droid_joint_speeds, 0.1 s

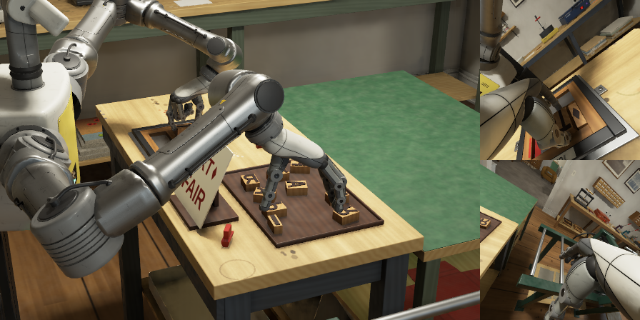R joints 61 92 -30 103 -93 82 -150, 560 -387 267, 0 0 -100, 100 0 0, 104, tips 9 -10 133, 25 112 135, 7 113 135, -11 113 131. L joints 77 96 -87 115 129 -100 -132, 375 479 44, -8 -3 -100, 95 30 -8, 29, tips 13 -18 134, 17 -78 136, 7 -48 68, -11 -46 60. Torso joints 635. Base. Camera 355 -1580 928, 8 90 -44, 100 -9 0

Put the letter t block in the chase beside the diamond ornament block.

[0.00, 0.00, 0.00, 0.00, 0.00, 0.00, 0.00, 0.00, 0.000, 0.000, 0.000, 0.000, 0.000, 0.000, 0.000, 0.000, 0.000, 0.000, 0.000, 0.000, -0.02, 0.01, 0.00, 0.03, -0.05, 0.06, -0.01, 0.86, 0.000, 0.000, 0.000, 0.000, 0.000, 0.000, 0.000, 0.000, 0.000, 0.000, 0.000, 0.000, 0.000, 0.000, 0.000, 0.00]
